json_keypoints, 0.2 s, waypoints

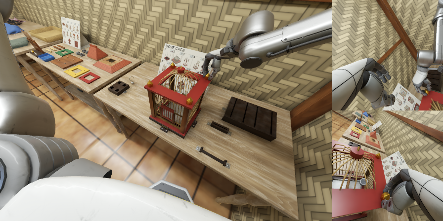R 645 -22 277, -1 0 -100, 77 64 -1, 16, tips 16 34 134, 25 67 135, 7 65 135, -11 45 61. L 634 151 581, 22 -26 -94, -60 72 -34, 42, tips 14 -22 134, 25 -80 135, 7 -80 135, -11 -80 131. Base. Camera 129 26 583, 61 20 -77, 31 -95 0
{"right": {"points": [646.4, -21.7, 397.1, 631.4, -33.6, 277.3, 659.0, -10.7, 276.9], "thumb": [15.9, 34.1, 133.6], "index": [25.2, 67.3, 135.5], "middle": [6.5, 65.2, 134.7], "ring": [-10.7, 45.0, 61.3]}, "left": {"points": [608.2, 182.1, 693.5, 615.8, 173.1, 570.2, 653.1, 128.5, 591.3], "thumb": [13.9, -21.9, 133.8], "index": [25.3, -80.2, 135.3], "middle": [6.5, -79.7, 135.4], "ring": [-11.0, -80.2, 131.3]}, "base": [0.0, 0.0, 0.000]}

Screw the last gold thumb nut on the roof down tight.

{"right": {"points": [643.7, -20.7, 397.2, 633.4, -24.1, 277.2, 653.3, -17.2, 277.2], "thumb": [16.9, 55.1, 126.6], "index": [23.3, 54.3, 130.5], "middle": [6.4, 56.0, 130.3], "ring": [-10.7, 47.0, 60.3]}, "left": {"points": [608.0, 180.5, 693.8, 615.8, 171.6, 570.4, 653.1, 127.0, 591.5], "thumb": [13.4, -21.8, 133.8], "ring": [-11.1, -80.8, 131.3]}}
